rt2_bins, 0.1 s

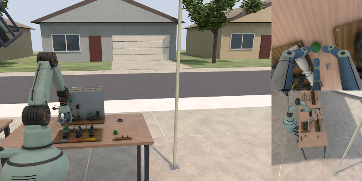R 414 -35 52, -1 0 -100, 70 -72 0, 38, tips 0 -27 147, 24 13 147, -23 13 147. Base. Camera -1206 -464 685, 97 -8 -23, -9 -100 -1

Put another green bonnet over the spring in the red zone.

0 127 129 123 128 128 128 187 128 128 128 128 128 128 128 128 128 128 128 128
